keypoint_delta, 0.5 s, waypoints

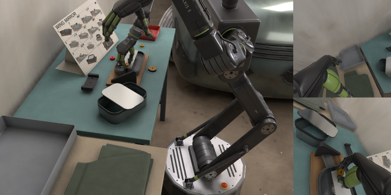R -95 894 1370, 0 100 0, -78 0 -62, 17, tips 15 32 124, 24 62 125, 6 65 125, -10 40 60, -21 40 54. L -52 438 834, 0 100 0, 100 0 9, 96, tips 15 12 123, 21 -106 124, 4 -106 125, -13 -107 122, -28 -104 102. Base. Camera 1791, 1 63 77, 100 -1 0

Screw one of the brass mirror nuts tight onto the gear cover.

R499500498493500483509500522t502521492i498490497m499490496r499502497l500501498 L500500500 B500500500
